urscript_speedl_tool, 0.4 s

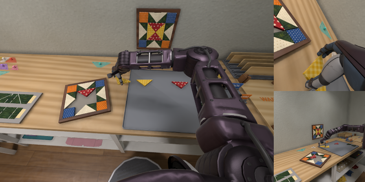R -107 441 436, 0 100 0, -54 0 84, 65, tips 12 0 105, 20 76 105, 5 80 105, -9 34 53, -18 33 48. Base. Head -17 52. Camera 518, 0 78 62, 100 0 0

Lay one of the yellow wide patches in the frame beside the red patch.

speedl(in_tool([0.233, -0.070, 0.002, 0.00, -0.02, 0.66]), a=5)
rq_move(95)
set_thumb([0.000, 0.000, 0.000])
set_index([0.000, 0.000, 0.000])
set_middle([0.000, 0.000, 0.000])
set_ring([0.000, 0.000, 0.000])
set_little([0.000, 0.000, 0.000])
set_base([0.000, 0.000, 0.000])
set_head([0.00, 0.00])
